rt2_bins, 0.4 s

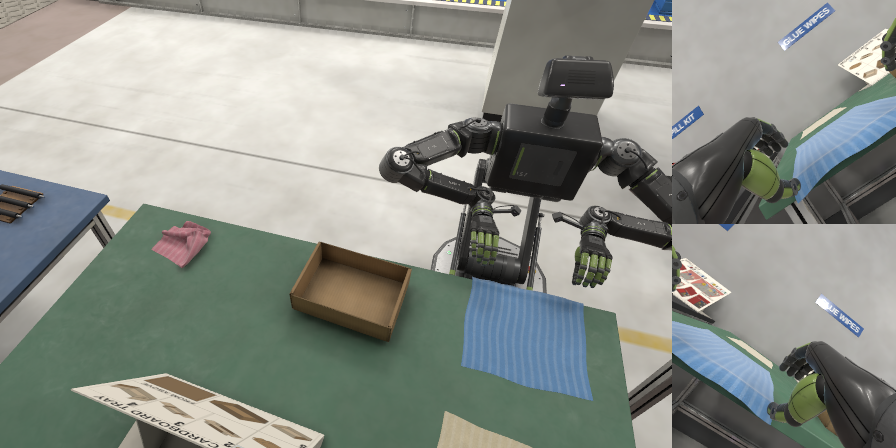R 461 -127 48, 78 7 -62, 61 6 79, 50, tips 15 14 125, 21 79 126, 4 79 126, -12 80 122, -27 82 109. L 460 118 49, 77 -11 -63, -62 9 -78, 50, tips 15 -14 125, 21 -79 126, 4 -79 125, -13 -79 122, -28 -82 110. Base. Camera 1296 -306 1014, -65 -21 -73, -29 96 -2

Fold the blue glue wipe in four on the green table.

0 116 128 111 134 77 128 122 128 128 128 128 128 128 128 128 128 128 128 128 128 128 128 116 129 111 120 75 129 121 128 128 128 128 128 128 128 128 128 128 128 128 128 128 128 128 128 128
